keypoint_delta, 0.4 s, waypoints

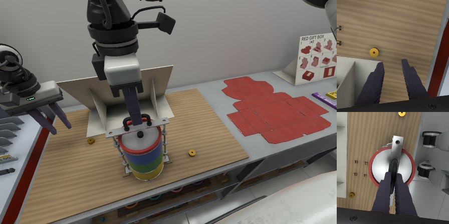R -80 251 232, 0 100 0, 29 0 -96, 9. L -390 392 313, 0 100 0, -83 0 -55, 36. Base. Head -21 45. Camera 532, 0 71 71, 100 0 0

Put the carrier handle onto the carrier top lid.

R500501502503500490498500508 L500500500 E500500
